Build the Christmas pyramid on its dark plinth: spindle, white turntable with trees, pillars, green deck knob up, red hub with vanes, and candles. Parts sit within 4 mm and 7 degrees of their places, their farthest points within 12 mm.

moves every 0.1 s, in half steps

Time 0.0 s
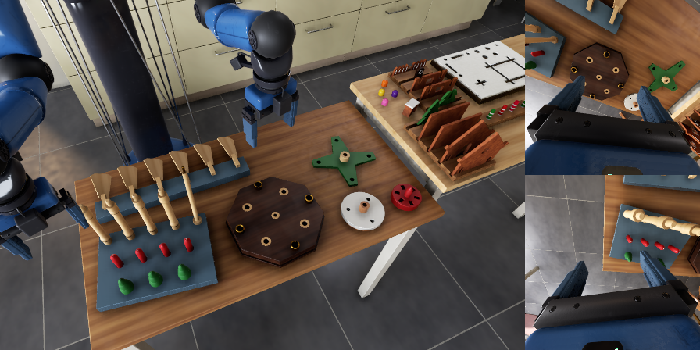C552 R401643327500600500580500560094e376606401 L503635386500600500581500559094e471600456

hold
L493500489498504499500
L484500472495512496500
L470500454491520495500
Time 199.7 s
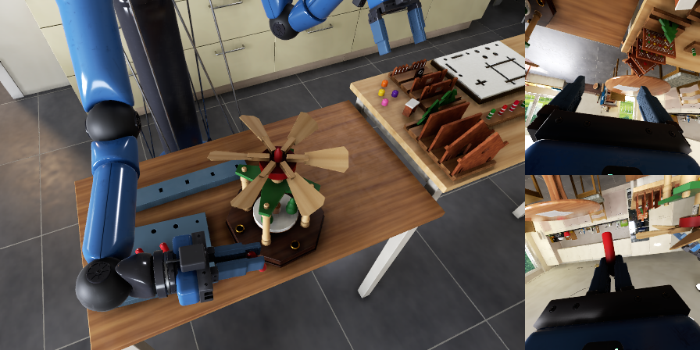C552 R497627309597512522478500597014e425617375 L581612429531572438590500544094e517629492

R498538501e500540500 L500538500e500540500
R498538501e500540500 L498540501e498540501
R500536500e500540500 L498536501e500540500
R500538500e500540500 L501536502e500540500
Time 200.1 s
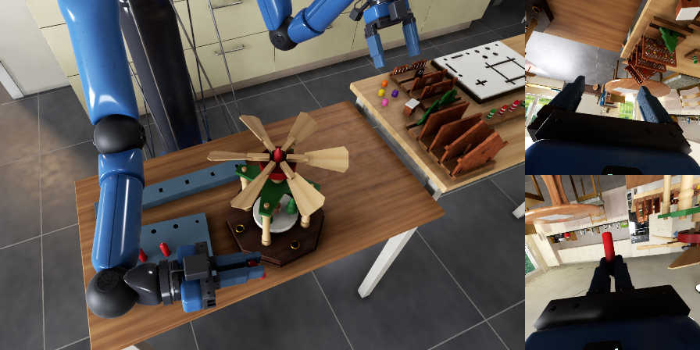C552 R497636309597512522478500597014e425626375 L581620429531572438590500544094e517638492

R500538500e500538500 L501538502e500540500
R500538500e500538500 L500538500e500540500
R500538500e500540500 L500538500e498540501
R498538501e500540500 L500538500e500540500
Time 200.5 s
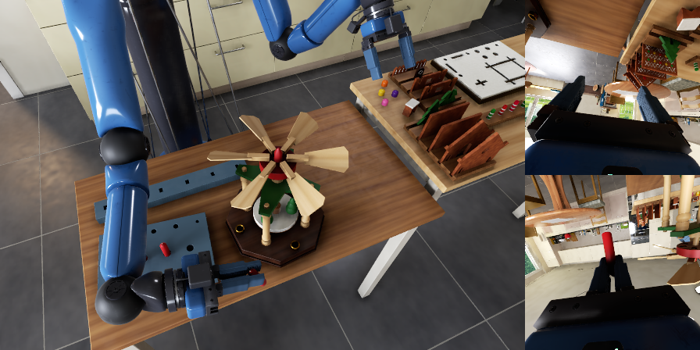C552 R497645309597512522478500597014e425635375 L581629429531572438590500544094e517647492

R498538501e500540500 L500538500e500540500
R500538500e500540500 L500538500e500540500
R500534500e500540500 L500534500e502540499
R500526500e500540500 L498526501e507536496
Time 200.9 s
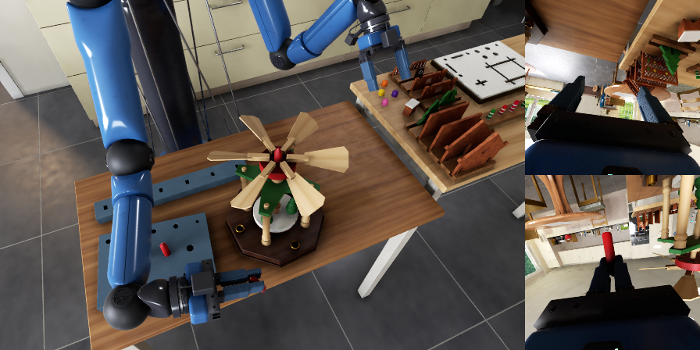C552 R497653309597512522478500597014e425643375 L581637429531572438590500544094e518656491

R500516500e500528500 L498516501e506526498
L500506500
hold
hold
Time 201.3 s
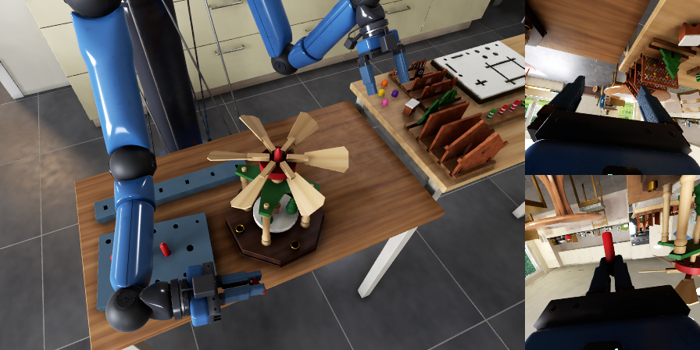C552 R497655309597512522478500597014e425647375 L581639429531572438590500544094e519659491

hold
hold
R511508519500492506500 L500502497
R524516540498482510500 L500502497499500498500
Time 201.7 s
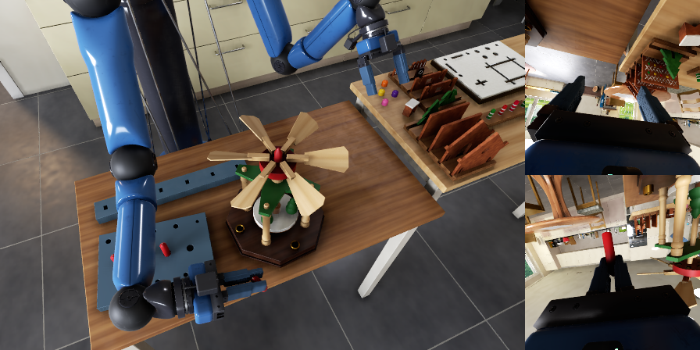C552 R499656312595514526473500596014e426647375 L581640428531572438590500544094e519659491

R539522561493472514500
R549528576492464518500 L500500500
R554534585491458521500
R554536588488456520500
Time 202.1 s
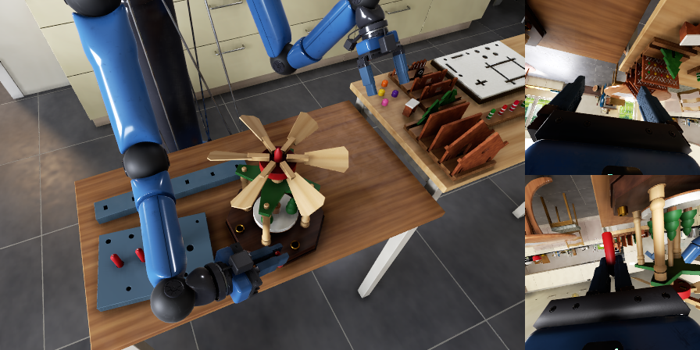C552 R510663329582529550447500585014e433645375 L581640428531572437590500544094e518659491

R552530582487460519500
R544526573487464516500
R531520555491472511500
R521514534495482507500
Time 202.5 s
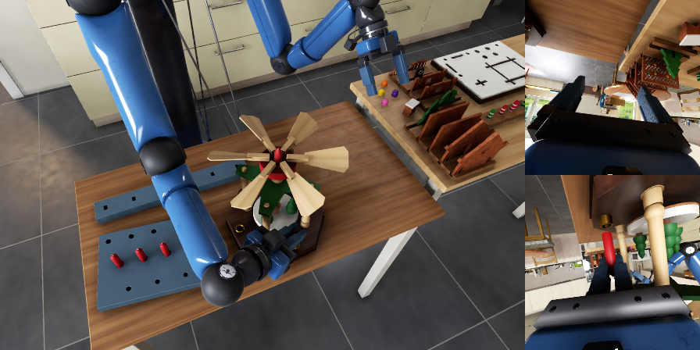C552 R518668343564541565428500570014e443643376 L581640428531572437590500544094e518659491

R510506515
R501502504498498501500
hold
hold
